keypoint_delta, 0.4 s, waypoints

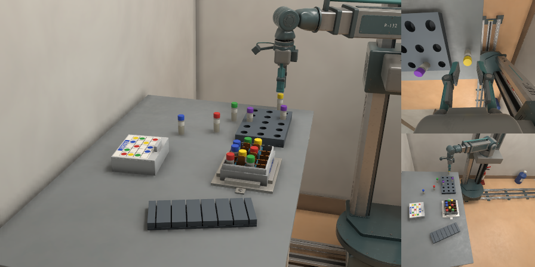R 273 542 1580, 0 100 0, 27 0 96, 36. Base. Camera 635, 0 41 91, 100 0 0

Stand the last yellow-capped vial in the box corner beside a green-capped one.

R500519499 B500500500
